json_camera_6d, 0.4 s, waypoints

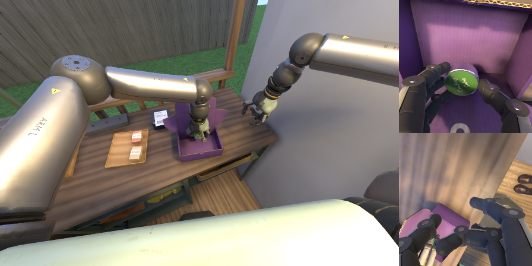R 244 -72 620, -13 49 86, 72 64 -26, 6, tips 0 -45 145, 23 15 147, 0 -21 98, -23 14 147. L -9 4 695, -4 41 91, -98 17 -12, 46, tips 0 27 148, 23 -31 153, 0 -37 149, -23 -26 150. Base. Head -7 53. Camera 657, 0 -60 -80
{"right": {"position": [0.244, -0.072, 0.620], "rotation": [0.681, -0.588, 0.437, 0.721, 0.643, -0.258], "gripper": 0.006, "thumb": [0.000, -0.045, 0.145], "index": [0.023, 0.015, 0.147], "middle": [0.000, -0.021, 0.098], "ring": [-0.023, 0.014, 0.147]}, "left": {"position": [-0.009, 0.004, 0.695], "rotation": [0.207, 0.896, -0.393, -0.978, 0.173, -0.121], "gripper": 0.046, "thumb": [0.000, 0.027, 0.148], "index": [0.023, -0.031, 0.153], "middle": [0.000, -0.037, 0.149], "ring": [-0.023, -0.026, 0.150]}, "base": [0.000, 0.000, 0.000], "head": [-0.125, 0.925]}

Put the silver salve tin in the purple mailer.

{"right": {"position": [0.245, -0.072, 0.621], "rotation": [0.672, -0.596, 0.440, 0.730, 0.635, -0.255], "gripper": 0.006, "thumb": [0.000, -0.046, 0.145], "index": [0.023, 0.015, 0.146], "middle": [0.000, -0.022, 0.099], "ring": [-0.023, 0.014, 0.147]}, "left": {"position": [-0.010, 0.026, 0.726], "rotation": [0.193, 0.899, -0.394, -0.980, 0.161, -0.114], "gripper": 0.032, "thumb": [0.000, 0.011, 0.144], "index": [0.023, -0.026, 0.152], "middle": [0.000, -0.022, 0.147], "ring": [-0.022, -0.016, 0.148]}, "base": [0.000, 0.000, 0.000], "head": [-0.127, 0.927]}
